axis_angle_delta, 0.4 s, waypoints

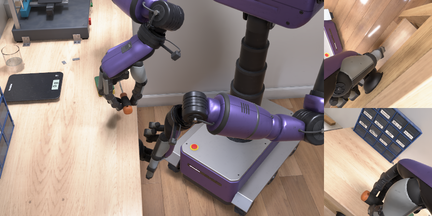R 787 -85 982, 0 0 -100, 78 -63 0, 25, tips 26 54 218, 42 105 219, 11 106 219, -18 75 98, -39 73 89. L 798 -71 780, 44 -85 -30, 29 -18 94, 0, tips 113 -168 139, 40 -120 173, 9 -124 183, -18 -76 113, -42 -65 98. Camera 1478 670 1886, -56 -48 -68, -64 76 0

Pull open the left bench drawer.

right position: -0.1 0.0 0.1; rotation: -0.56 -0.81 -0.19 0.1; gripper: 1.1; thumb: 0.3 2.6 -0.8; index: -0.2 -1.1 -0.4; middle: -0.1 -1.1 -0.5; ring: 0.0 0.1 -0.1; little: 0.1 0.0 0.0
left position: -7.1 6.9 0.1; rotation: 0.34 0.92 -0.19 1.2; thumb: 0.0 0.0 0.0; index: 0.0 0.2 -0.2; middle: 0.0 0.2 -0.2; ring: -0.1 0.0 0.1; little: 0.0 0.0 -0.2
